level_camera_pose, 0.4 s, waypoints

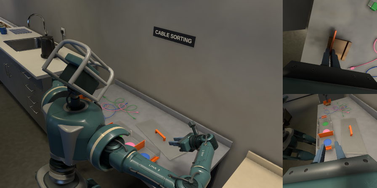R 214 707 814, -59 54 60, 71 -1 70, 31. L -424 868 1511, 0 100 1, 81 0 -58, 6. Base. Camera 917, 3 48 88, 100 -7 0
R553677454441554560571499570031 L394717628500600501581500442006 B500500500

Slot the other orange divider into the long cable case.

L394716628500600501581500442000
